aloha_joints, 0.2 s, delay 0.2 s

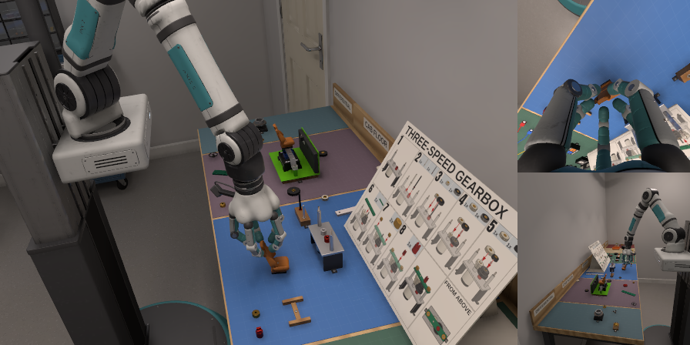R joints 45 31 122 6 24 -41, 389 -307 81, 7 -1 -100, 98 -17 7, 30, tips 0 -22 147, 22 -7 147, 14 19 146, -14 19 146, -23 -7 147. Torso joints 771. Base. Camera 313 -1048 709, 10 85 -52, 98 -18 -11
[0.779, 0.534, 2.126, 0.113, 0.426, -0.713, 0.19, 0.000, -0.022, 0.147, 0.022, -0.007, 0.147, 0.014, 0.019, 0.146, -0.014, 0.019, 0.146, -0.023, -0.007, 0.147, 0.771, 0.000, 0.000, 0.000]

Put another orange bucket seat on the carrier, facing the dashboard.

[0.779, 0.534, 2.126, 0.113, 0.426, -0.713, 0.10, 0.000, -0.014, 0.147, 0.022, -0.007, 0.146, 0.009, 0.013, 0.147, -0.010, 0.013, 0.146, -0.022, -0.007, 0.146, 0.771, 0.000, 0.000, 0.000]
